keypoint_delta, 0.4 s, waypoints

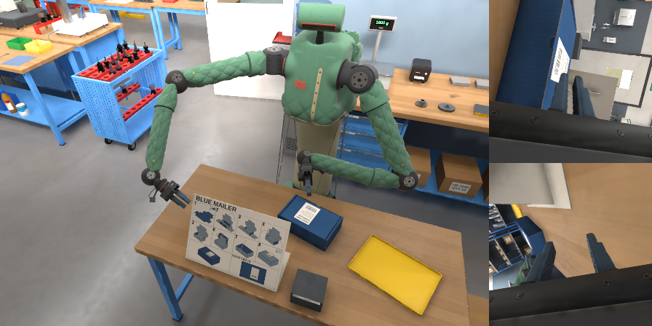R -325 1121 1020, 75 58 -32, -54 81 22, 47. L 264 1095 1044, -4 21 -98, -16 -97 -20, 9. Base. Camera 1212, -3 65 76, 100 4 0

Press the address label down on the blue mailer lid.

R606461479492538533484512508 L477429559496474495504526506 B500500500
